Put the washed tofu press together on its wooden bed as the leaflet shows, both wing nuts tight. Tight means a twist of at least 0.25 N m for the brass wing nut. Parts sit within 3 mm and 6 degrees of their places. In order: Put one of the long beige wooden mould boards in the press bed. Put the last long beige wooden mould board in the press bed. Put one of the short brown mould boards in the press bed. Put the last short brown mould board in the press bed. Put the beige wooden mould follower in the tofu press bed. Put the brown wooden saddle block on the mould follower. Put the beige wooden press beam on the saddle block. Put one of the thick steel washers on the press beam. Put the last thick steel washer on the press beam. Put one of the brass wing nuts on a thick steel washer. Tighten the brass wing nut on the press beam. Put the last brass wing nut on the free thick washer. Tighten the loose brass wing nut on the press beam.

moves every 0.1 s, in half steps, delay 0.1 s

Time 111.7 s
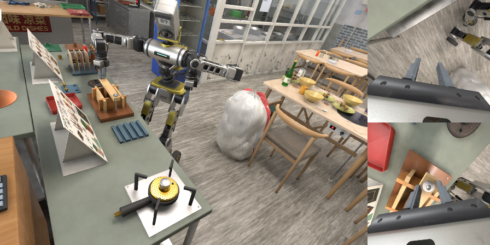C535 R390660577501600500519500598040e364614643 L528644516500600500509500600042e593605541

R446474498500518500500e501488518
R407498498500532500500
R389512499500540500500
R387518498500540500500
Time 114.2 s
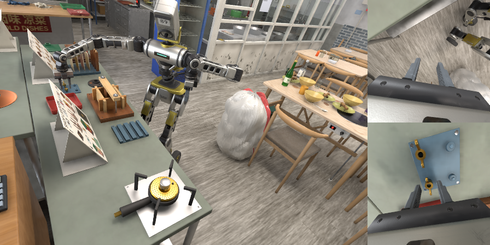C535 R327693576500600500583500556040e364622636 L528644516500600500509500600042e593605541

R500504500
hold
R500500500500500500460
hold
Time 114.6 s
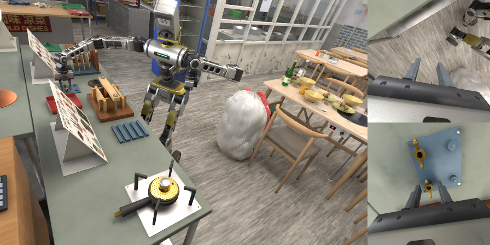C535 R327694575500600500583500556039e364623635 L528644516500600500509500600042e593605541

hold
hold
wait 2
R503474499
R511446496
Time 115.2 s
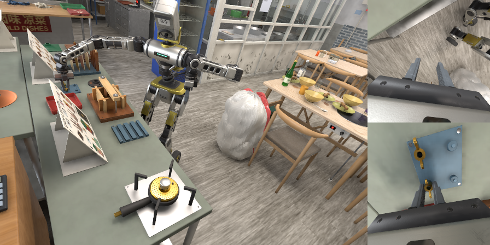C535 R327694575500600500583500556020e364623635 L528644516500600500509500600042e593605541

R539432482
R568432464
R586440455
R596452451
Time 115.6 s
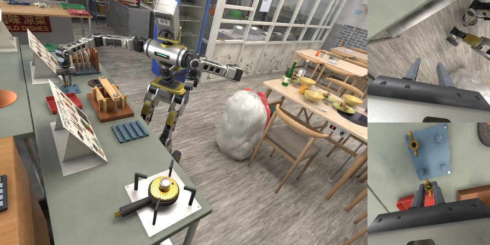C535 R337679570500600499583501556020e364618637 L528644516500600500509500600042e593605541

R601460448
R604462447
R604464447
R601464448e505484448
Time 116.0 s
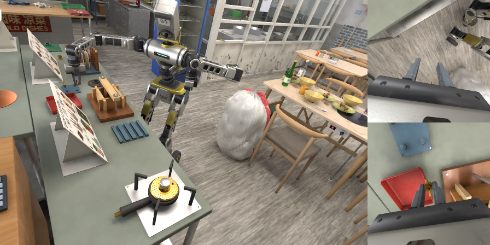C535 R359670559500600500583501556020e364617630 L528644516500600500509500600042e593605541

R601462448
R602462447
R602464447
R603464449
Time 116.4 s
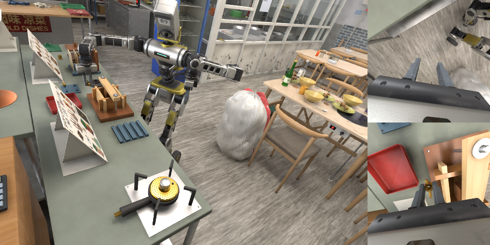C535 R382661547500600500583500556020e367613615 L528644516500600500509500600042e593605541

R603464449500498500500
R601462448
R602464447
R600466448
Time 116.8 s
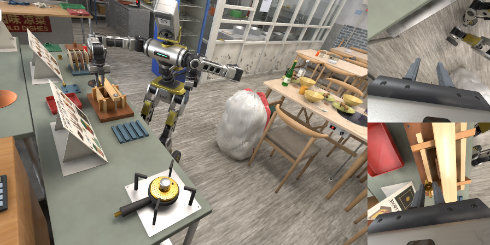C535 R404653536500600500583500556020e376610598 L528644516500600500509500600042e593605541

R595472452
R584482458e554478441
R554508471
R524530486
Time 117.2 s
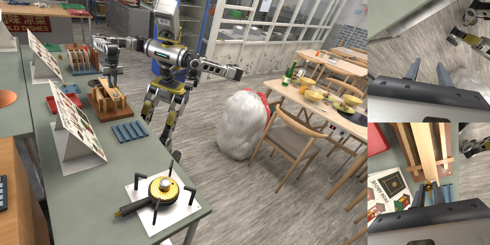C535 R424649526499600500583501556020e386606585 L528644516500600500509500600042e593606541

R506528496
R500514500
hold
hold
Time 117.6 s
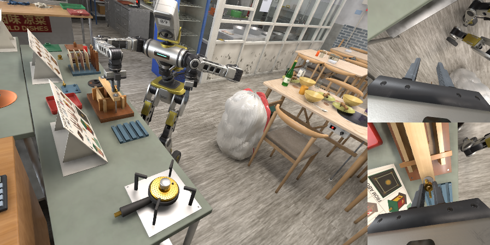C535 R425653525500600500583500556020e386608585 L528644516500600500509500600042e593606541

hold
R499506502
R499514502500498500500
R500514500
R500510500
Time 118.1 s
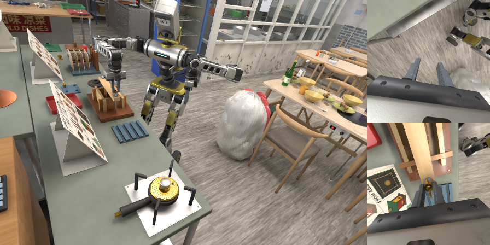C535 R425655525500600500582500557020e386609585 L528644516500600500509500600042e593606541

R500512500
R500514500
hold
hold
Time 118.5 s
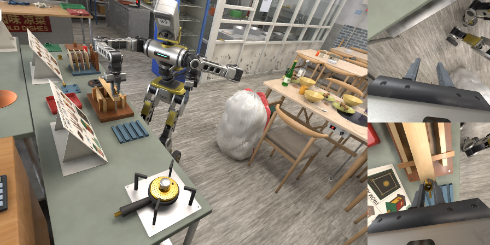C535 R425657525500600499582501557020e386610585 L528644516500600500509500600042e593606541

R501504503501546498500
R502504501501590498500
R502504501503606499500
R502504501503608499500
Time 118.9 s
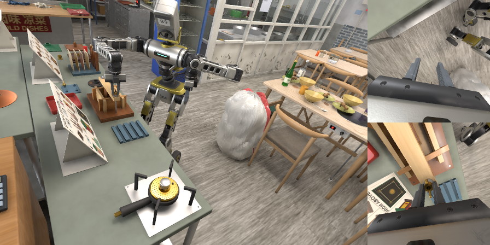C535 R425657525500600499598500518020e386610585 L528644516500600500509500600042e593606541

R502504501501610498500
R502504501500610500500
R502504501500608500500
R502504501501608498500
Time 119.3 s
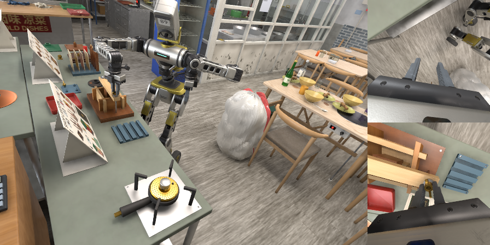C535 R425657525500600500580500440020e386610585 L528644516500600500509500600042e593606541

R503500499501610498500
R503498499500610500500
R503496499500608500500
R503494499500600500500
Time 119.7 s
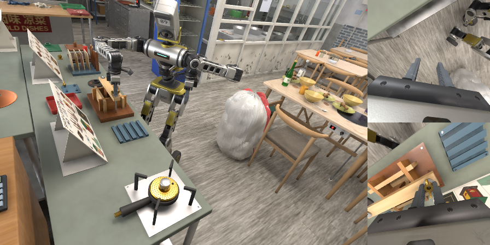C535 R425657525500600500511500401020e386610585 L528644516500600500509500600042e593606541

R503494499498562499500
R503494499498522499500
hold
hold
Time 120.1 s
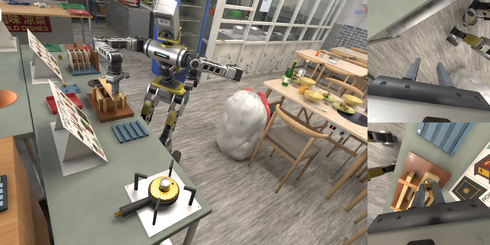C535 R425657525500600500473500404020e386609585 L528644516500600500509500600042e593606541

R503494499500500500536
hold
hold
hold
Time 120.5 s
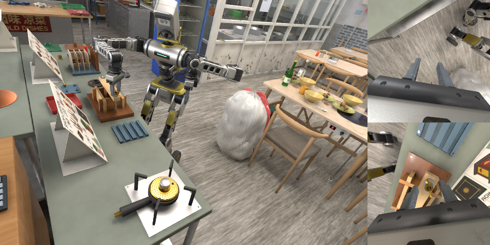C535 R425657525500600500473500404056e386609585 L528644516500600500509500600042e593606541

R497500501
R487492510
R476486520
R477488532
